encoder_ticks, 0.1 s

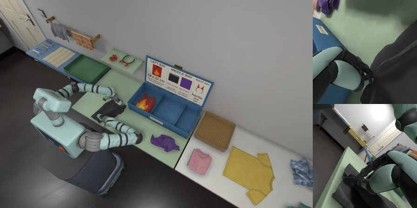R joints 51 46 -82 121 32 -15 26, 300 48 44, 5 50 -86, 10 86 50, 0, tips 14 38 103, 18 47 106, 2 42 103. L joints 74 26 -69 81 92 -70 -15, 508 -36 61, 27 19 -94, 10 97 23, 0, tips 14 -36 102, 17 -47 105, 3 -42 103. Torso joints 253. Base. Camera -83 -767 1385, 48 28 -83, 51 -86 1
2627,2566,1117,3419,2415,1874,2340,0,14,38,103,18,47,106,2,42,103,2886,2344,1261,2972,3090,1255,1872,0,14,-36,102,17,-47,105,3,-42,103,253,0,0,2048

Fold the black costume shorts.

2615,2572,1117,3415,2403,1896,2327,0,17,63,88,16,25,94,4,36,100,2884,2333,1256,2964,3077,1260,1874,0,16,-61,88,16,-27,95,4,-36,100,253,0,0,2048
